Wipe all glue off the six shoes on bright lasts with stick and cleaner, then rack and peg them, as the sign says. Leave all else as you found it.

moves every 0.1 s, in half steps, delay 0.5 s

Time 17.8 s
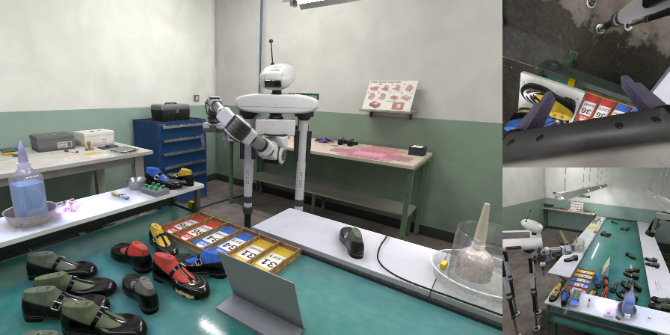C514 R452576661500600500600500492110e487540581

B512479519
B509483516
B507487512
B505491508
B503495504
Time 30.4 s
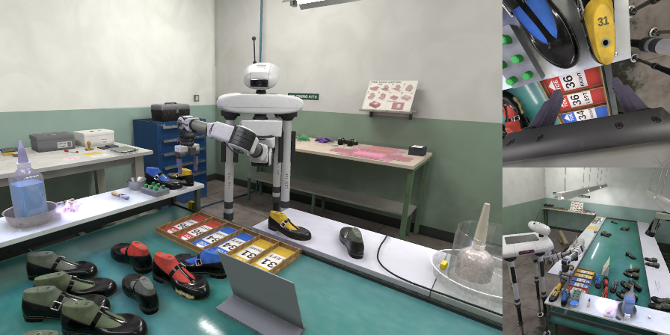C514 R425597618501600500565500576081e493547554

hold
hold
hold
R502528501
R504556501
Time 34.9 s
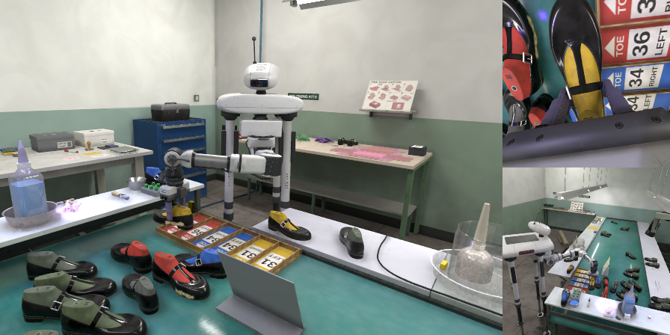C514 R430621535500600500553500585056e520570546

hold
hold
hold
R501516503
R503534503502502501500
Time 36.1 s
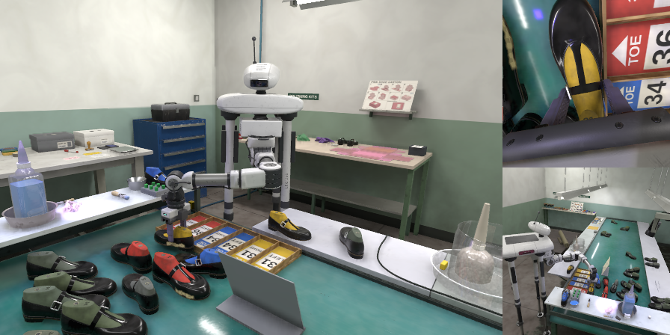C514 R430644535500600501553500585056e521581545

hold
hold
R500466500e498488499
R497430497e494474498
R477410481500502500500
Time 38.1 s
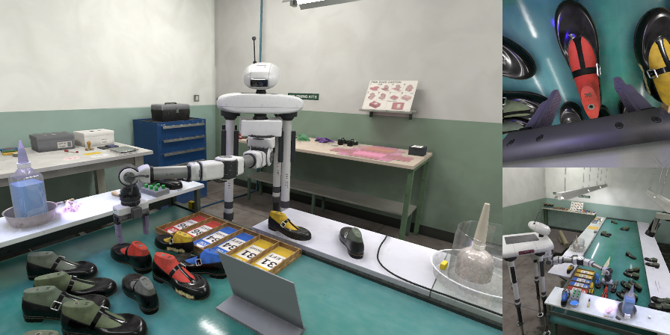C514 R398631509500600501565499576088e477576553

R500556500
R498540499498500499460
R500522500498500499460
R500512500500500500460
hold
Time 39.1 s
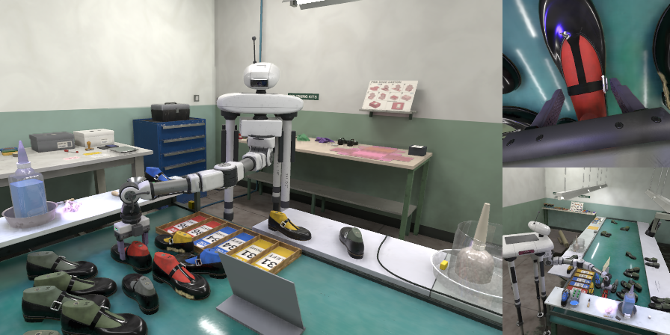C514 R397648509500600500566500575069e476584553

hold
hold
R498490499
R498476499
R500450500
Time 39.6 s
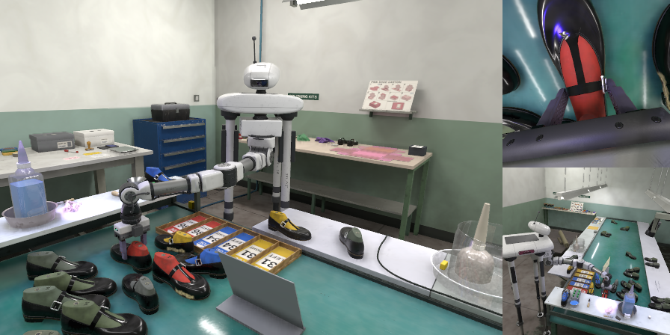C514 R397648509501600501566499575063e476584554

R504426501499498502500
R517396500499490502500
R539382500500480500500
R573394500500462500500
R603424498502446501500
R627458496502436501500
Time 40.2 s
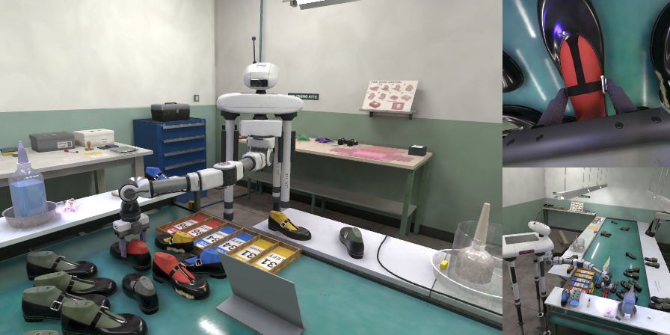C514 R397645509501600500566499575063e476582553

R636480497502430501500
R639494501502428501500e640504491
R639498499502426501500e636508502
R639500499502426501500e632502513
R639500499500426500500
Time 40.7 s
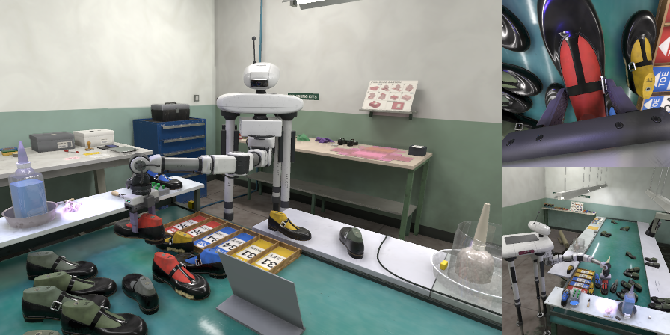C514 R411620509500600500545500589063e492569548

R639498499500428500500
R639498499502428501500
R639498499502426501500
R639498499502426501500
R639498499500428500500
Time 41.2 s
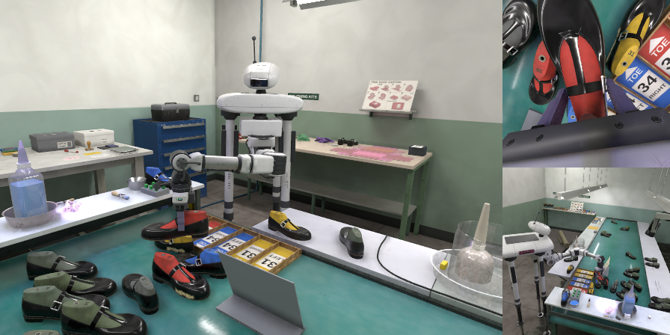C514 R445618508500600500483500599063e527569547

R637498498500428500500
R637498498500428500500
R637498498500428500500e573502562
R637496498500428500500
R636496497500428500500
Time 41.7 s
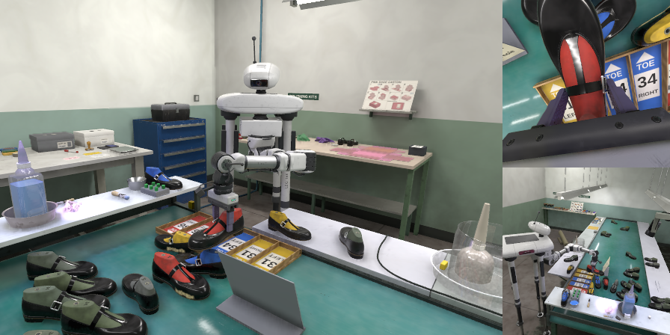C514 R481618507500600500426499568063e557568557

R636496497500428500500
R636500497500430500500
R637506498498430499500
R630518500498432499500
R613546500500440500500
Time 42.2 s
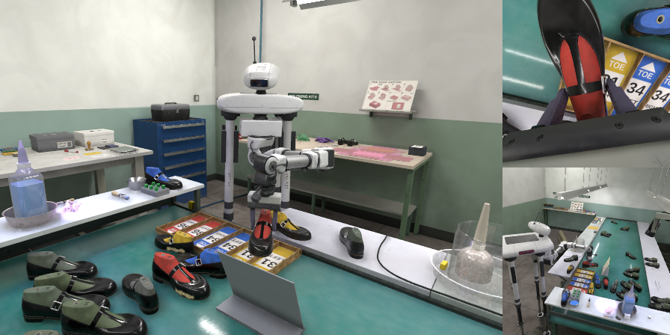C514 R517619506499600500400499509063e578568572

R588572499500454500500e519542522
R551580500501474498500
R519566501498490499500
R502534501498498499500
R500508500
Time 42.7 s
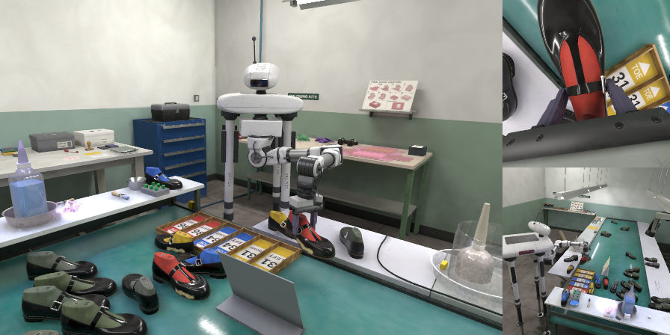C514 R552621505499600500415499447063e590568587

hold
hold
R498496499
hold
R501506503
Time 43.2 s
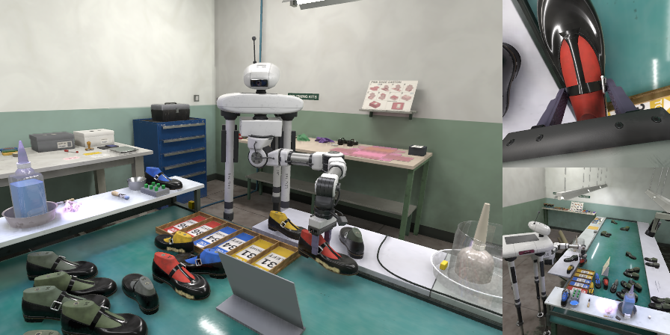C514 R564638504499600500429499429063e593577591

R505520510499500497500
R506536513
R506542513
R505536508498500499510
R503516503498500499509
hold
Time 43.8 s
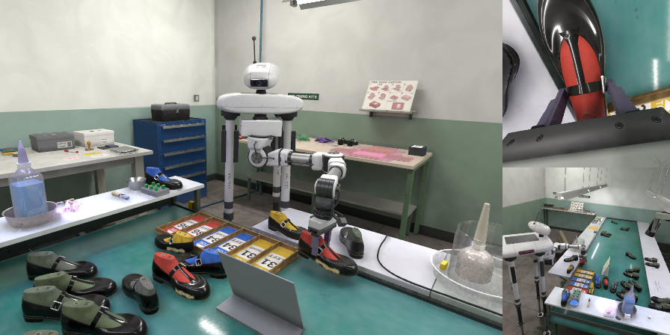C514 R564639505499600499429499429063e593577591

hold
hold
hold
hold
hold
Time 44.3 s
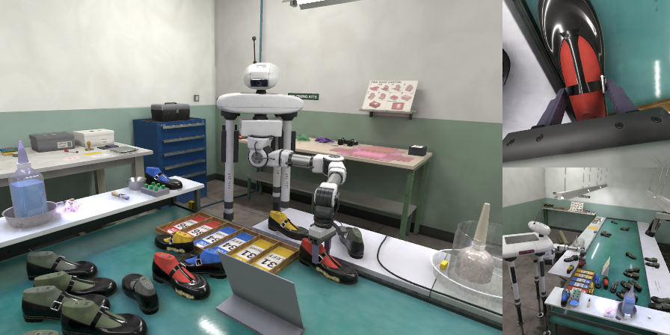C514 R565647507500600498429499429063e594581593

R500466500
R496432500
R475410499500496500500
R444414496500492500513
R410438490500488500500
R387466488502486501500
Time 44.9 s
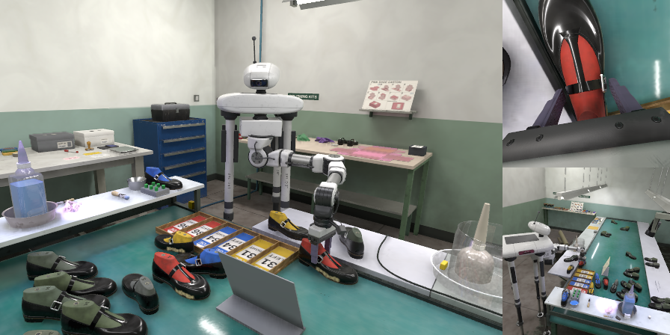C514 R565647507500600498429499429072e594581593

R373488486502484501500
R371498486502484501500
R370502488500484500500e450504434
R372500488500484500500e444502434
R370500488499484502500
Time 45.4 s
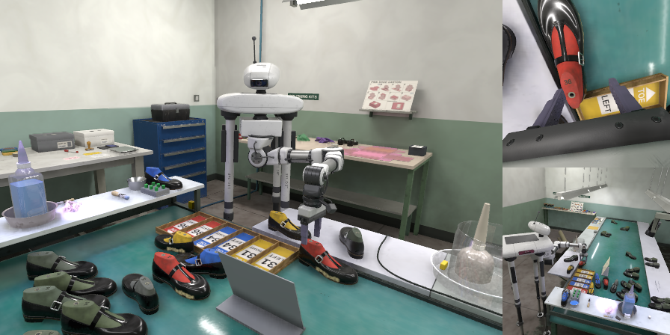C514 R552628506500600498434499425073e592571590

R371500486499484502500
R372500488502484501500
R372500488502484501500
R371500486499484502500
R373502486499484502500
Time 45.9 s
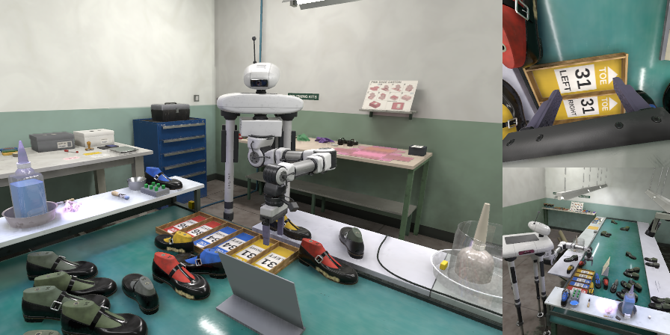C514 R519627503501600499445500416085e579569574

R375506487500484500500
R383512488500486500500
R411520492499490502500
R445528494499494502500
R475520497
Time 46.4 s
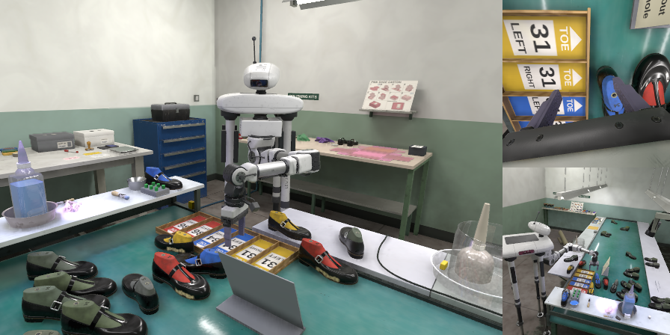C514 R488627500500600500457500410085e559568558

R492508499
R500500500
hold
R500504500
R501518498
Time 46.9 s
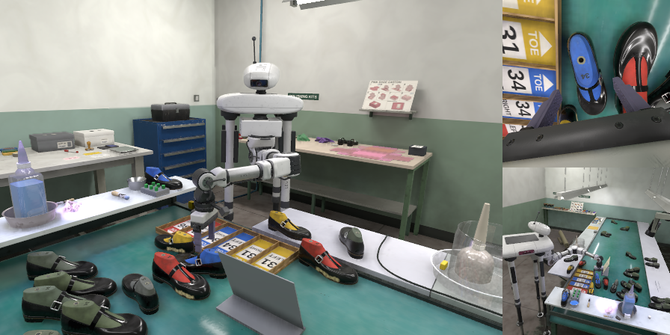C514 R462632498500600501467501406085e538570549

R501538498
R501558498
R500566500e501538498
R500556500e499538497
R500542500500500500460e502526501
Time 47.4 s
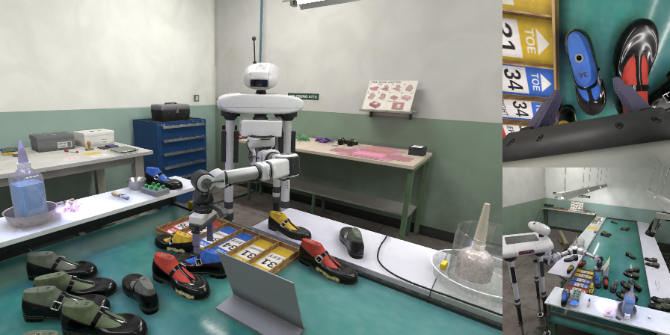C514 R462632498500600500467500406085e537571548

R500524500498500499460
R500512500498500499460
R500502500
hold
R500500500500500500460
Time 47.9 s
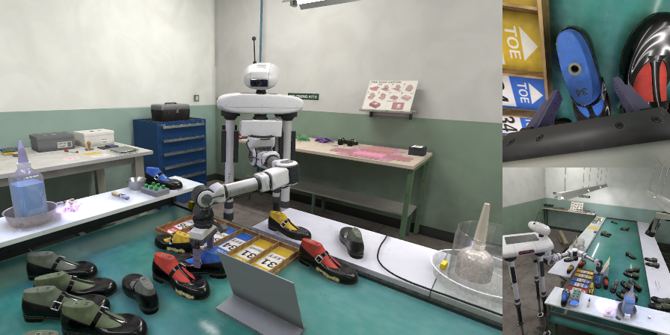C514 R462646498500600500467500406085e537578548

R500500500500500500490
R500500500500500500490
R500500500500500500490
hold
hold
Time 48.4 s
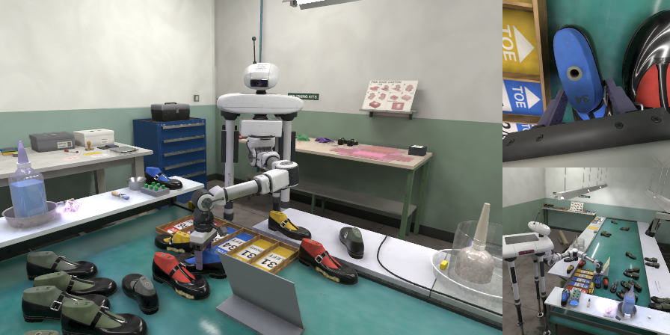C514 R462649498500600500467500406063e537580548

R500490500
R496480500
R479466505500504500500
R455460513500508500500
R418462525500512500500
R391472534500516500500
R372482540499518502500
R370488539499518502500
R370490539499520502500
R372490540500520500500
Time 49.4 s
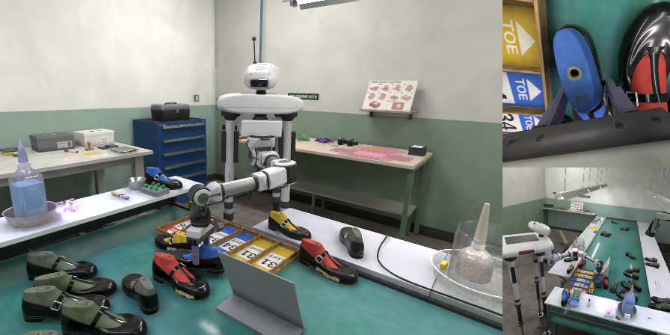C514 R458644499500600500464500407062e534577547

R374492540500518500500
R379492538499518502500
R401492531499514502500
R430492523499510502500
R464494510
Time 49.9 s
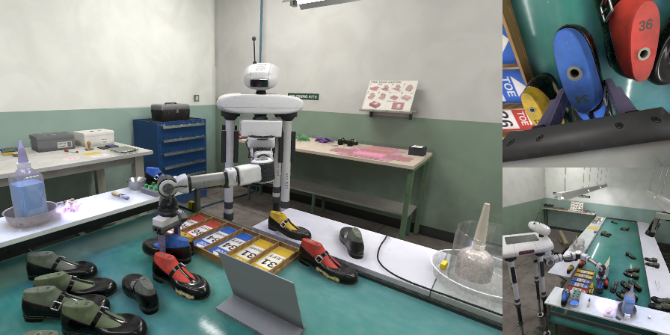C514 R427640509500600500450500413062e510576545

hold
R500496500500500500500
hold
R500500500
R500514500501500503500
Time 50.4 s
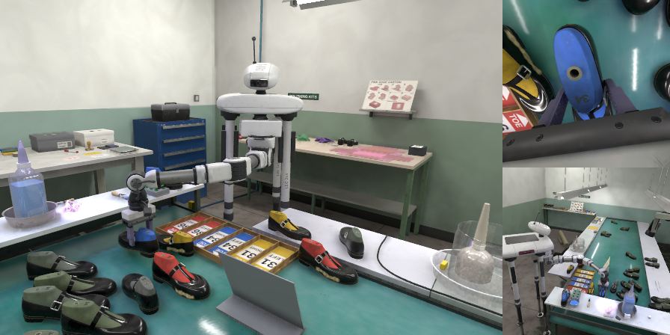C514 R400639518500600500439500421062e485576550

R499530502
R501540503
R501542503500500500510
R500528500500500500509
R500508500
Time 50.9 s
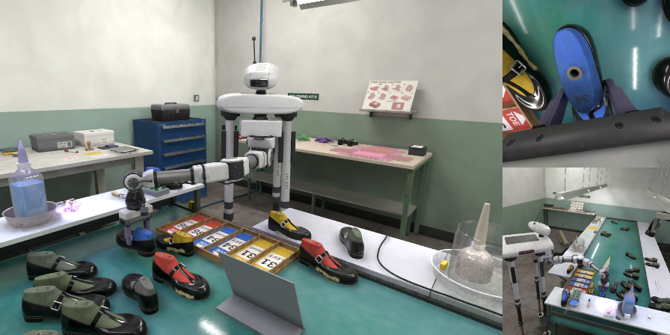C514 R398639519500600499438500421062e483576550

hold
hold
hold
hold
hold
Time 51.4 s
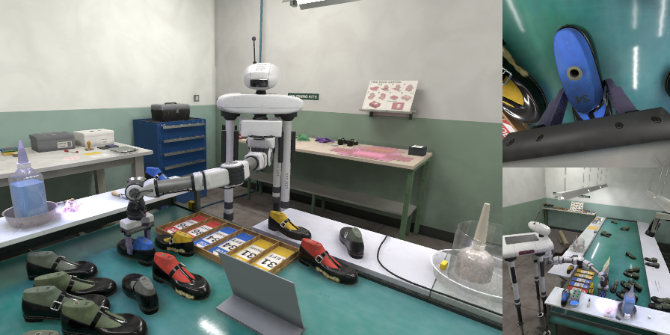C514 R398649519499600500438500421062e483581550

hold
R500466500
R499430504
R489402517
R474400540499498497471
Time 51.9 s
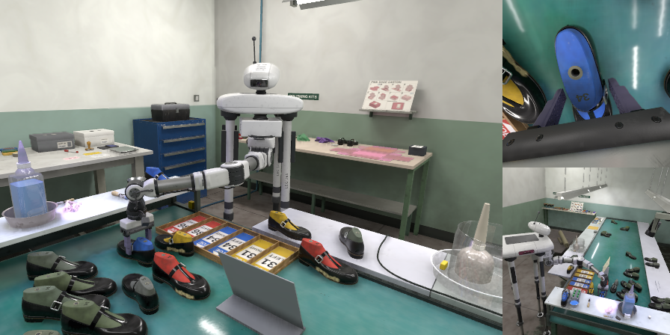C514 R398648519499600500438499421071e483581550

R456412565498496495500
R442428585498496495500
R436442598498496495500
R434450601496494494500
R432456603496494494500
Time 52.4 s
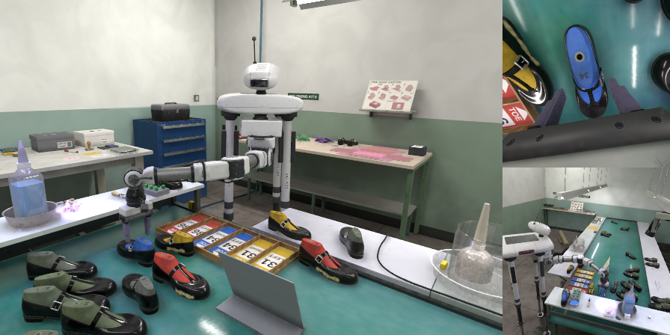C514 R397633521499600500438499421071e484575550

R432456603496496494500
R432456603496496494500
R434454601496494494500
R435456599498494495500
R438456596498496495500
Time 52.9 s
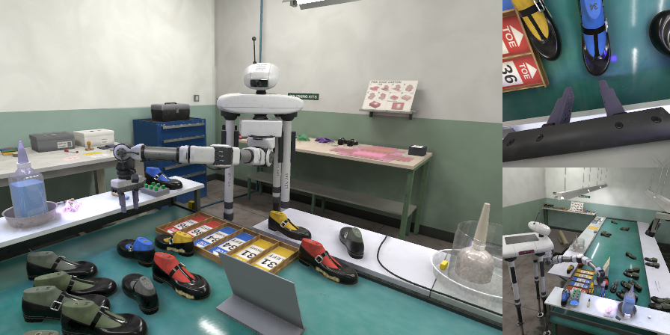C514 R382617544504600497442500419042e471564557

R449466579498496495500
R464476557
R481488527
hold
hold
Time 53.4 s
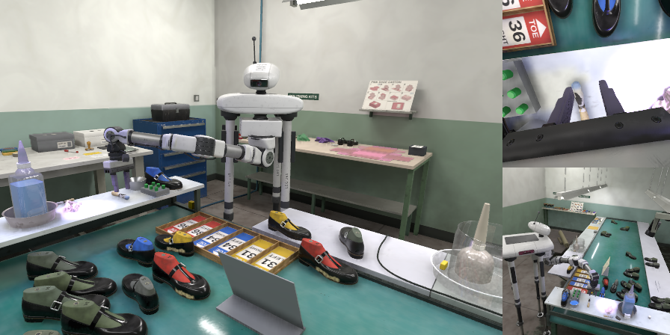C514 R365605571510599494446500416042e451558574

hold
R498522499500502500500
R496544500500504500500
R496562499500504500500
R498566499500504500500
R500560500
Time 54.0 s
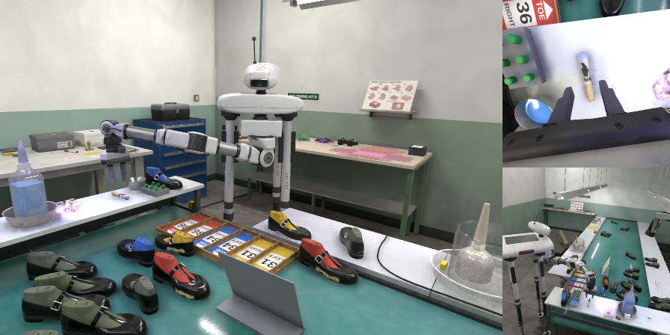C514 R359601581512599493447500415042e442557587

R498548499
R498526499
R500510500
hold
R500500500500500500460
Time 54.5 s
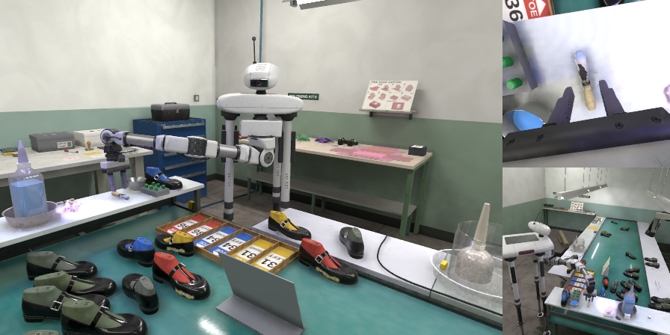C514 R358612581511599492445500417042e442562584

R500500500500500500460
R500500500500500500460
hold
R500500500500500500468
hold
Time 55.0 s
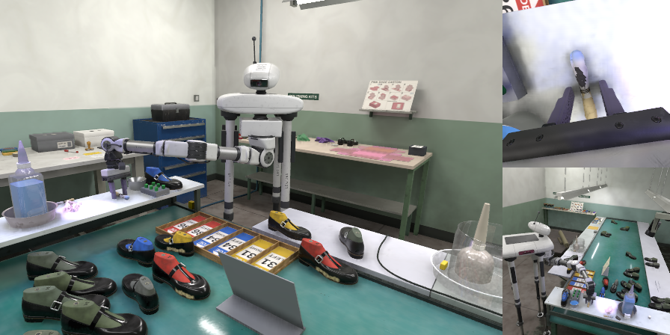C514 R358618581511599492444500417042e442565583

hold
hold
hold
hold
R500488500
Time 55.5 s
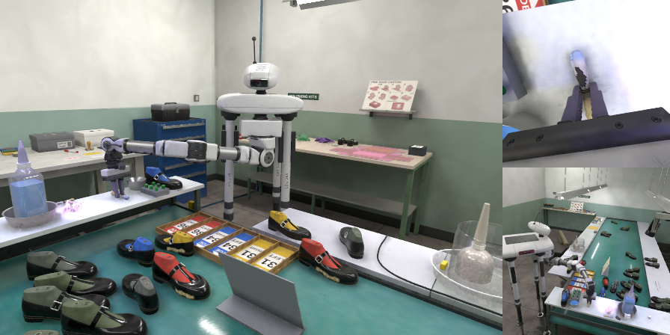C514 R358618581511599492444500417014e442565583

R500474504
R500460522505508508500
R500452545514518520500
R505446579530530535500e559490433
R507442614543542544500e567516425
R510442632553548548500
R511444635554548544500
R512454611549540533500
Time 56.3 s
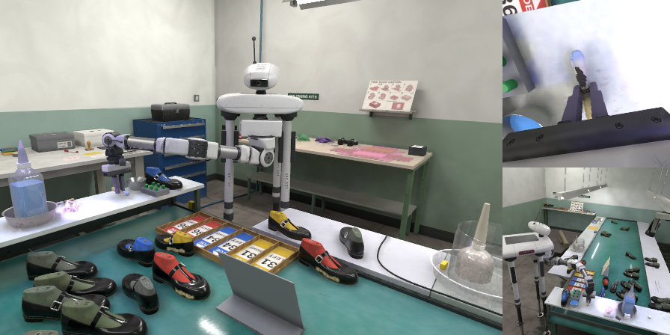C514 R358613584507600494441500419014e443563582

R510466583538530523500
R505482544523518513500
hold
R501500503
hold
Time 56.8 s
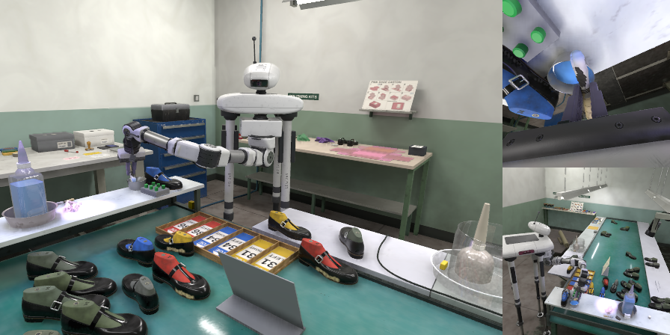C514 R361598613477590536416500446014e457567566

R500504500
R499524502
R500548504
R501560503
R500554500
R500534500
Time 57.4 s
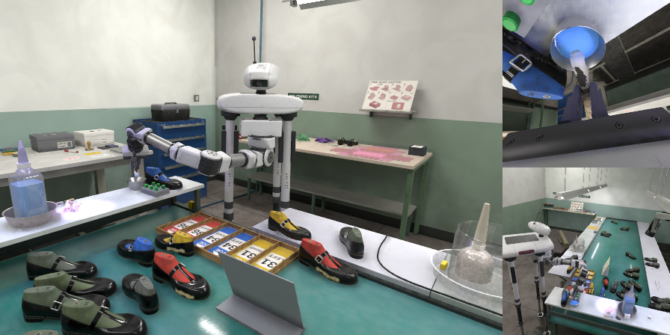C514 R362595621475582551410500456014e459574564

hold
hold
hold
R501504498
R501508498
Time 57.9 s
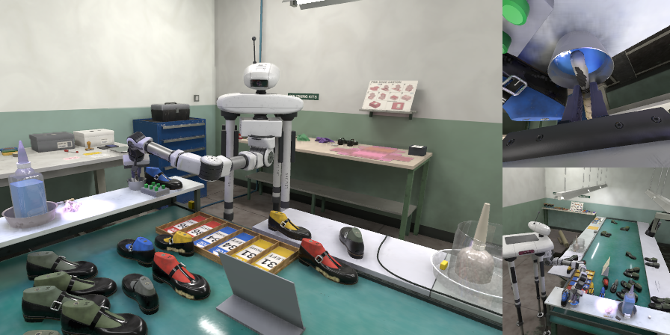C514 R362606622475583551410500456014e460579563

hold
hold
hold
R499486502
R499470502
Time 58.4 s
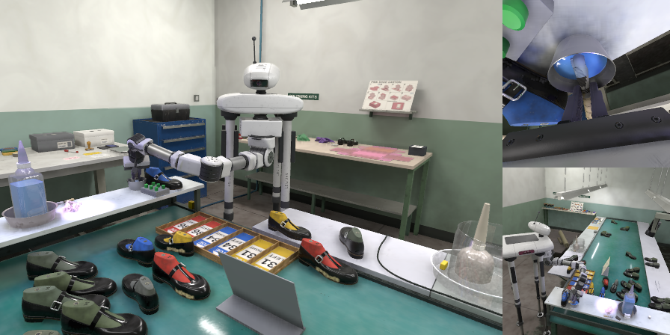C514 R362607622475583551410500456014e460580563

R500446500
R504428495e496468505
R527420480499498497500e515464493
R557430462495496496500e541464475
R586462441493494495500e577480454
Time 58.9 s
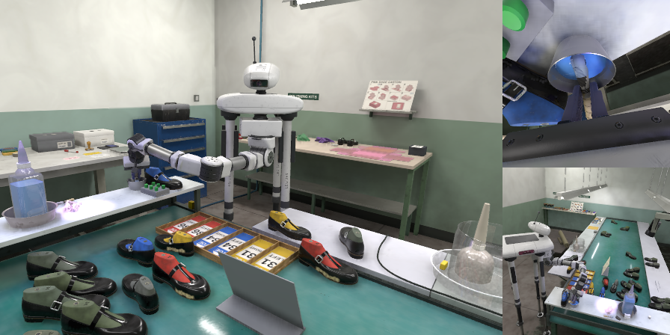C514 R362606622475583551410500456014e460580563

R604498428491494495500e595500446
R609524421491494495500
R610530422491496495500
R612534424492496493500
R610534424492494493500
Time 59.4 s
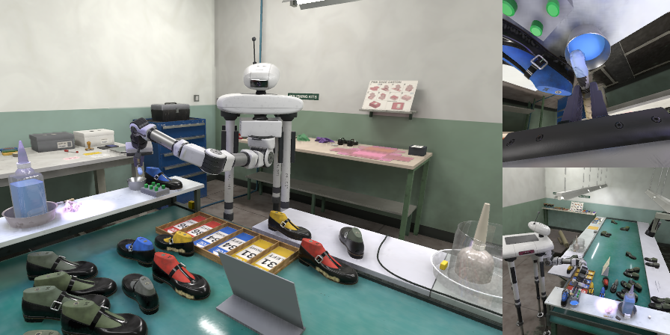C514 R370589616475584548411500454014e463571561

R610534422492494493500e613526478
R610534422493494495500
R610534422493494495500
R610534424492494493500
R612532424490494492500
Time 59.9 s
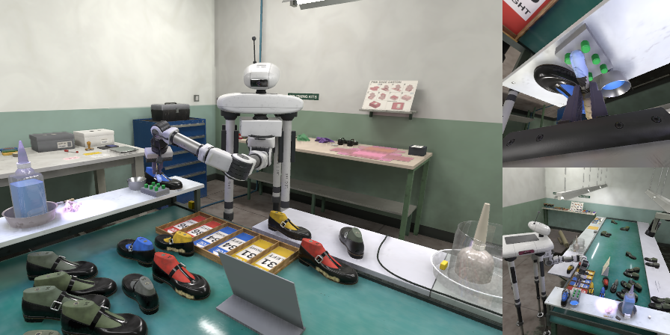C514 R398595596476588540414500449014e490573548

R610532424492494493500
R610532422492494493500e600530523
R610532422492494493500
R610530424492494493500
R610530424492494493500e596494540
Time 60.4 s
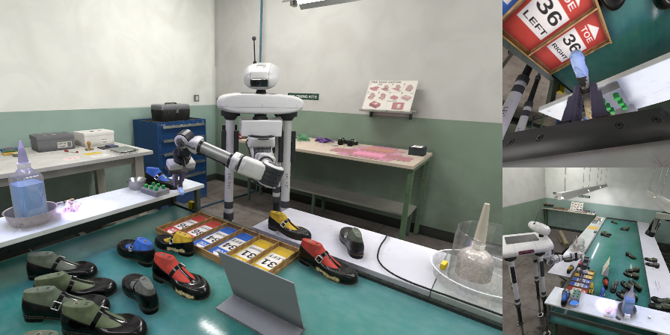C514 R423602577477592533417500444014e520579545

R610532424492494493500e592480545
R610532422492494493500
R610530424492492493500
R610532424492492493500e570478548
R610530424492494493500e562470545
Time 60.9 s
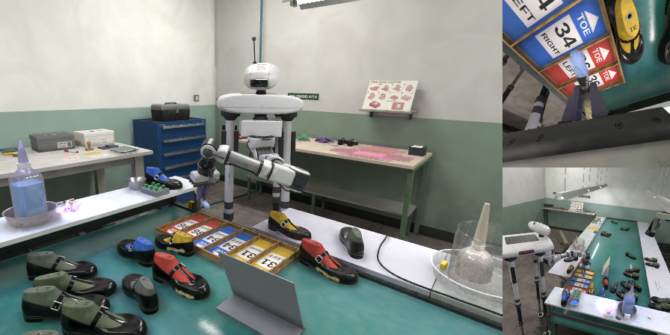C514 R454611555481595525421500439014e547585551

R610528422492494493500e551488540
R610528424492494493500
R612532424492494493500
R612530424492494493500
R610530424492492493500
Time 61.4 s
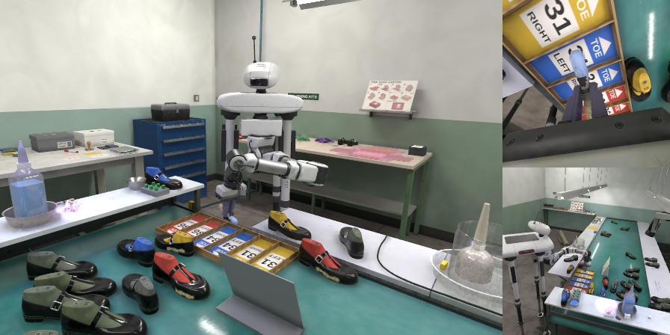C514 R482620535486597517425500434014e568582563

R610532424492492493500
R610530424492494493500
R610530422492494493500
R610530422493494491500
R608530423493492491500
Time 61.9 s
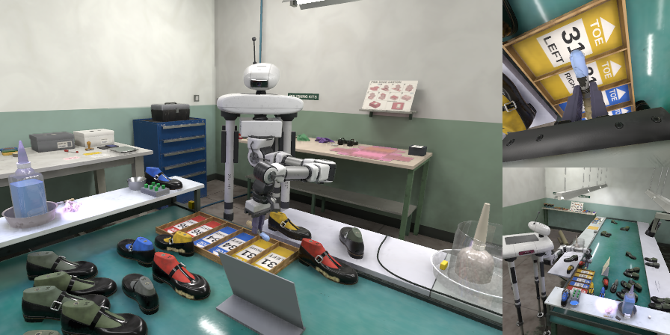C514 R510627515490599511428500430014e579581572

R601528429492494493500
R582522441492496493500
R559516456494496493500
R529508474
hold
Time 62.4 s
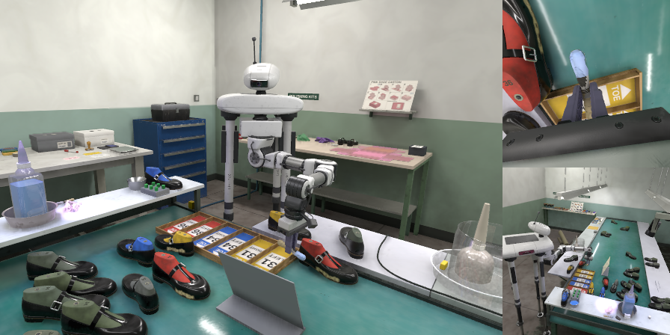C514 R539635495496600505432501426014e581582574

R498500499
hold
R498500499500498500500
R493508502499482502500
R489516507497460503500
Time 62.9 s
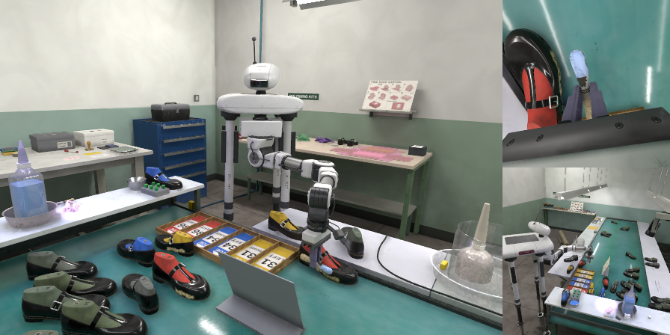C514 R555640483500600500435500424014e578583571

R484528513495438502500e515528518
R482532515494422504500
R481536516493414502500
R484534515493416502500
R488528515494432500500
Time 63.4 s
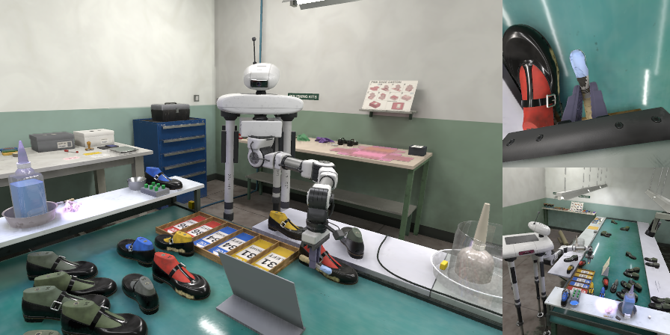C514 R554641484500600500442499419014e578583571

R496520516496452500500
R506510519498474499500
R514504520
R512500513502498501500
hold
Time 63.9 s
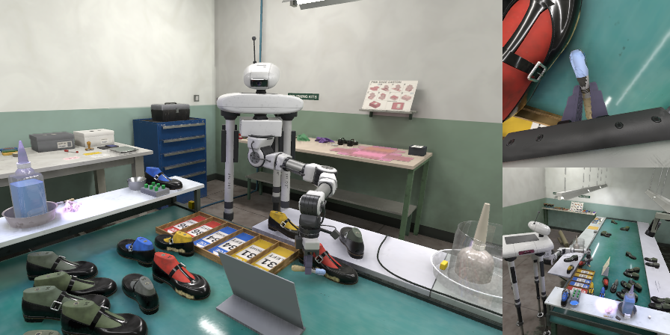C514 R550649487500600493507493400014e581590576

hold
hold
R521504474
R542506445
R569506430
